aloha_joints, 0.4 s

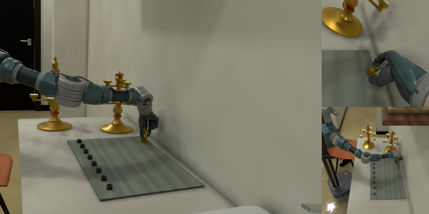R joints 59 62 -58 53 99 -53 -39, 617 -507 44, 0 0 -100, 96 29 0, 39, tips 16 19 125, 24 73 125, 6 73 125, -10 40 66, -22 39 60. Torso joints 630. Base. Camera -601 -1403 495, 81 55 -20, 57 -82 7
[1.023, 1.087, -1.020, 0.919, 1.731, -0.919, -0.676, 0.41, 0.016, 0.019, 0.125, 0.024, 0.073, 0.125, 0.006, 0.073, 0.125, -0.010, 0.040, 0.066, -0.022, 0.039, 0.060, 0.630, 0.000, 0.000, 0.000]

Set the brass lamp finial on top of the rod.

[1.007, 1.076, -1.014, 0.902, 1.738, -0.906, -0.694, 0.26, 0.015, 0.026, 0.125, 0.024, 0.065, 0.125, 0.006, 0.065, 0.125, -0.010, 0.040, 0.066, -0.021, 0.039, 0.059, 0.631, 0.000, 0.000, 0.000]
